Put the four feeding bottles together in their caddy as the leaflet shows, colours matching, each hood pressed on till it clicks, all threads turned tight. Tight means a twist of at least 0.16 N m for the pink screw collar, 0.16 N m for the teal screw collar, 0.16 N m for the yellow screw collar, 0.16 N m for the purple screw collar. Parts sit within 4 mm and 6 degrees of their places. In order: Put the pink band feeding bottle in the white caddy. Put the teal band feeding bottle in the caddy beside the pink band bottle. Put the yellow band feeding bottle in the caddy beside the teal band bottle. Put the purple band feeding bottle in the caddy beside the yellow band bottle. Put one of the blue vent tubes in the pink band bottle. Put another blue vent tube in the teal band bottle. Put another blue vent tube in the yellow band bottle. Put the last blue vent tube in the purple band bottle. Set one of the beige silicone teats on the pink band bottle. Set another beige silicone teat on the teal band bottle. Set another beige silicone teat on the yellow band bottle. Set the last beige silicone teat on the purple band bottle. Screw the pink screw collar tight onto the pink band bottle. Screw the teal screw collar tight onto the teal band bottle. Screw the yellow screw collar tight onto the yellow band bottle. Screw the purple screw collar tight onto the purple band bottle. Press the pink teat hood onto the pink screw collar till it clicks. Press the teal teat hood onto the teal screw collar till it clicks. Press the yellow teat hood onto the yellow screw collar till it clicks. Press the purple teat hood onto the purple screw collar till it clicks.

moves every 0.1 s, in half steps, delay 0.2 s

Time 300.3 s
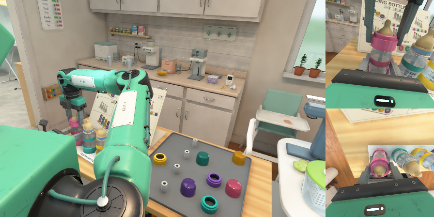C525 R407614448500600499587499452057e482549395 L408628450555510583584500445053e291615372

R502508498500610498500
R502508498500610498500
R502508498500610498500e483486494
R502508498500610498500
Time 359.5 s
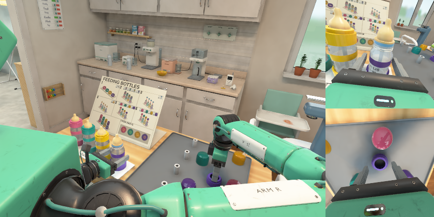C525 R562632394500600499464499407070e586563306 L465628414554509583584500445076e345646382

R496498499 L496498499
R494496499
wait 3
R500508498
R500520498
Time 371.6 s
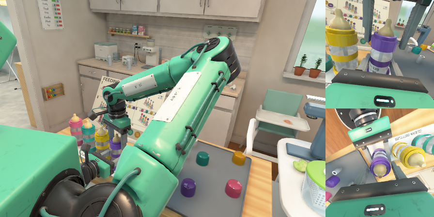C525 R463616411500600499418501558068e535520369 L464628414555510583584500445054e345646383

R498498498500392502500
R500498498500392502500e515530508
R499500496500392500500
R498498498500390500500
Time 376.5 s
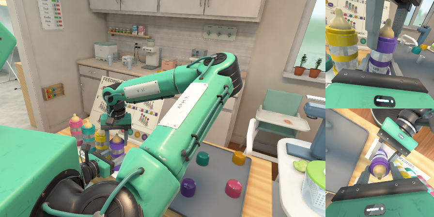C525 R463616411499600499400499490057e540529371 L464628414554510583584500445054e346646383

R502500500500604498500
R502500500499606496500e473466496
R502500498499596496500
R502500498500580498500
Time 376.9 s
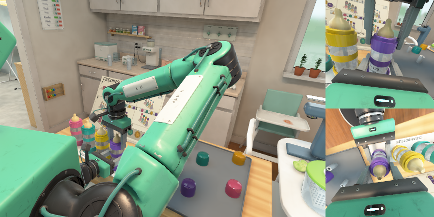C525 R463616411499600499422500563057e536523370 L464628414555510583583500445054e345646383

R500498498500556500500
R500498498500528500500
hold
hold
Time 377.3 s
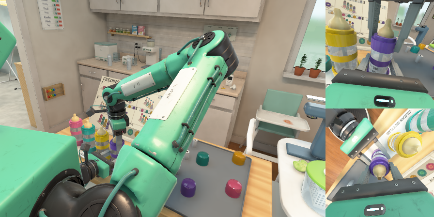C525 R463616411500600500460500592056e532517368 L464628414557510582582500443055e344645383

hold
hold
R500500498
hold
hold
R500500498500506500514 L498498500500494500522
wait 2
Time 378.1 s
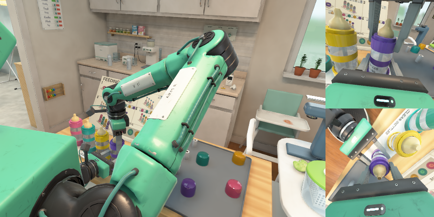C525 R463616411500600500461500592057e532517368 L464628414556510582582500443058e344645383

hold
R500494498 L497498496
R500482498 L490496483
R500464498 L480496468
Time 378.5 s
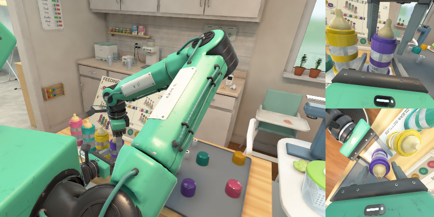C525 R463617411499600500463500593070e532517368 L464628414554510583584500445076e345646383

R502436498500498500500 L465494452e474506483
R509414495500494498500 L452492444e461504481
R533420489500484498500 L437492468e439492484
R556444484500474500500 L426494504e418478491
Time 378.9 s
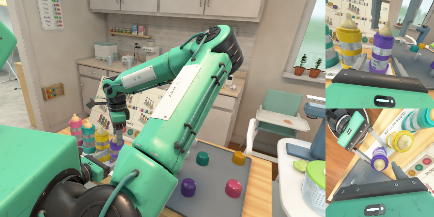C525 R464606411499600500462500593070e534514365 L459627407554510583584500445076e342647380

R574478482500466500500 L423496527e406464495
R580502481500462500500 L424496533e404456493
R582514479500462500500 L427496530e410454490
R582520477500462500500 L433496527e419456487
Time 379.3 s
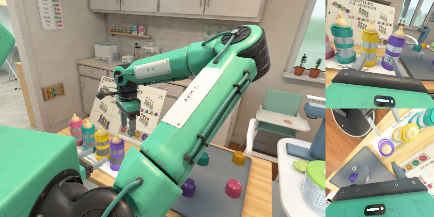C525 R477597408500600500444500583070e544513355 L443626408554510583584500445076e326643377

R582522477500460498500 L450496519e440466488
R580520479500460498500e567562459 L469496510e462476491
R582520479500462500500e567568455 L485498506e481488496
R584522481500462500500 L496500503e494498499
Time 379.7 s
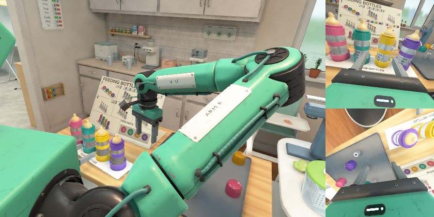C525 R494602403500600500422500563070e559522345 L430626413555510583584500445076e310634375

R582522479500462498500 Le498502500
R580520477500462498500e548568449
R580520479500462500500
R582522479500462500500
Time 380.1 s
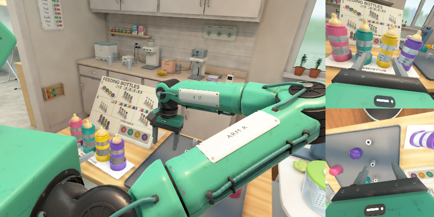C525 R510606399500600499409500541070e572534333 L429626414555510583584500445076e307633374

R580520479500462498500 L498498498
R580520479500462498500
R580520479500460500500
R580520479500460500500
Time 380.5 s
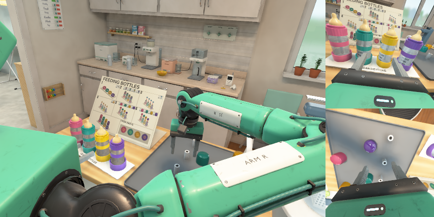C525 R530612394500600499400500510070e581548320 L429626414554510583584500445076e307633374

R580520479500462498500
R580520479502462498500
R580520479502462498500
R580520479500462500500
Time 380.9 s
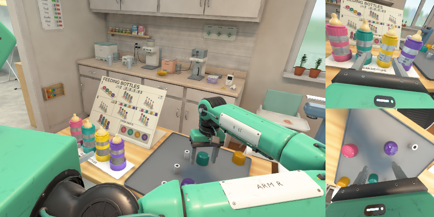C525 R546616391500600499401499484070e585557307 L429626414554510583584500445076e307633374

R580520479500460500500
R578520479500462498500
R568522483500466498500
R557524486500472498500
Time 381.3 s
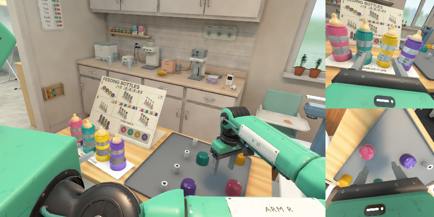C525 R566622385499600499412499453070e586565296 L429626414554510583584500445076e307633374

R537522489500482498500
R519518493500490498500
R508510497
R502502498500498500500
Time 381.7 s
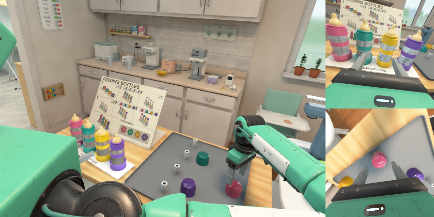C525 R577627383500600499421499438070e586569291 L429626414554510583584500445076e307633374

hold
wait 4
R496496499
hold
hold
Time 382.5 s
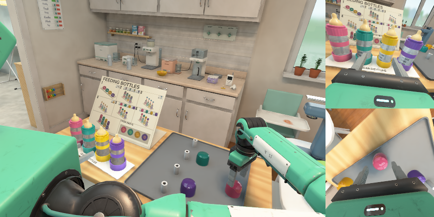C525 R577628383500600499422499437070e586569291 L429626414554510583584500445076e307633374

hold
R496510499
R496526499
R495540497
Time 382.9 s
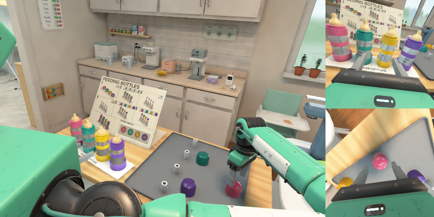C525 R577628383500600499422499437070e586569291 L429626414554510583584500445076e307633374

R497548496
R498540498
R498524498
R498510498
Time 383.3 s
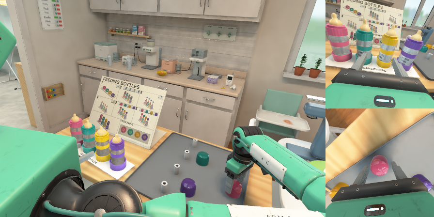C525 R577638382500600498422499437070e586570292 L429626414554510583584500445076e307633374

hold
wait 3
R498498498500500500460
R498498498500500500460
R498498498500500500460
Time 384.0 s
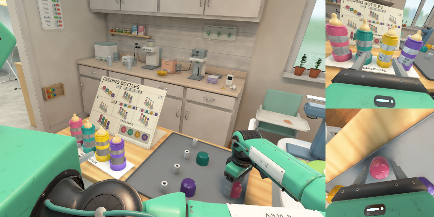C525 R577640383500600499422499437070e586570292 L429626414554510583584500445076e307633374

R498496498500500500490
R496488499500500500490
R496472501502500500490
R480454505502494500500
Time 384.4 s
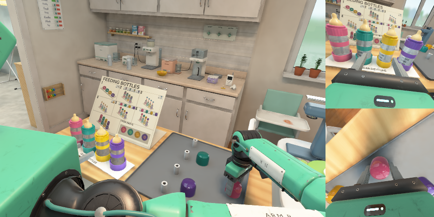C525 R577640382500600498422499437055e586570292 L429626414554510583584500445076e307633374

R455442514500486500500
R429444524498478500500
R408456533498472500500
R398466536500470500500
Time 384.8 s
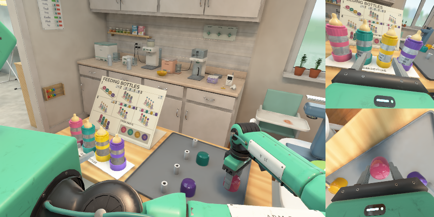C525 R573632384500600499426500433055e586569293 L429626414554510583584500445076e307633374

R396468534500468500500
R398470534500468500500e488458576
R398468534500468502500e481454583
R396468536500468502500e479458582
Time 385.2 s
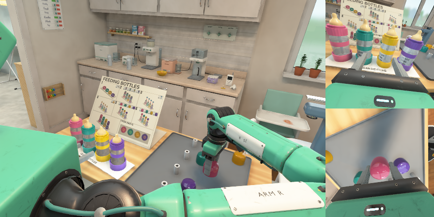C525 R552624392501600499442499418055e586562307 L429626414554510583584500445076e307633374

R396468536500468502500e473460584
R396470534500468500500
R398468534500468500500
R398470534500468502500
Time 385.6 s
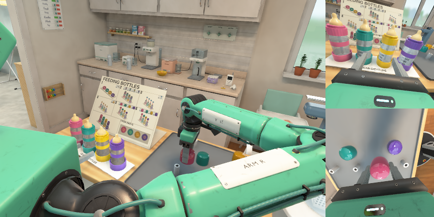C525 R530617400501600499463499407055e581553324 L429626414554510583584500445076e307633374

R398468536500468502500e451464583
R398470536500468502500
R398468536502470500500
R398470534502470500500
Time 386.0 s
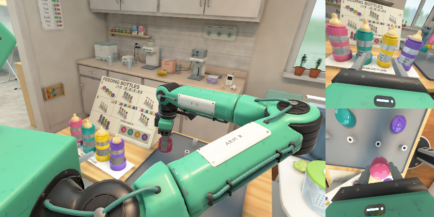C525 R509611409501600499487499401055e572545343 L429626414554510583584500445076e307633374

R398470534500468502500e430476576
R398468536500468502500e425476571
R400468536502468502500e422480567
R398470534500468500500
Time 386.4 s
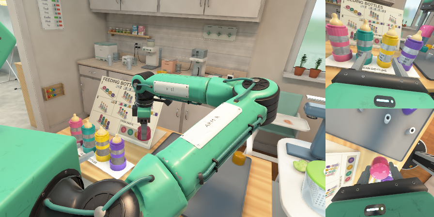C525 R489605416501600499507499400055e558540360 L429626414554510583584500446076e307633374

R400470536500468500500
R400472536500468502500
R398476536502468502500
R398484536502468500500e404498549
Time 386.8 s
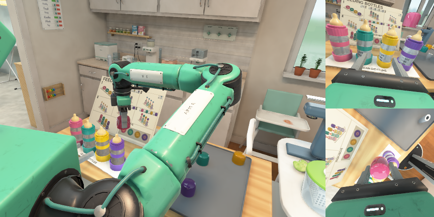C525 R465598426501600499534498406055e540536374 L429626414554510583584500445076e307633374

R396488536502468500500e399500544
R396492536500468502500e398508540
R396494536500468502500
R398492536502468502500
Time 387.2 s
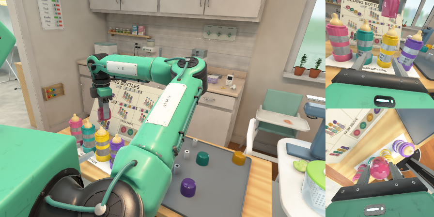C525 R442594434501600499556498417055e520535385 L429626414554510583584500446076e307633374

R398492536502468500500
R406498533502470500500
R421510527502474500500
R446518519502480502500
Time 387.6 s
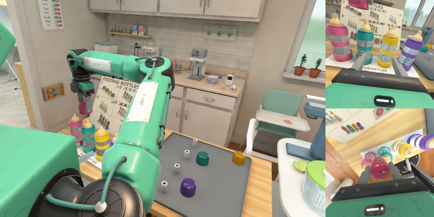C525 R422593442501600499572499431055e496538392 L429626414554510583584500446076e307633374

R473522510502490502500
R492518503502496502500
hold
R502500498
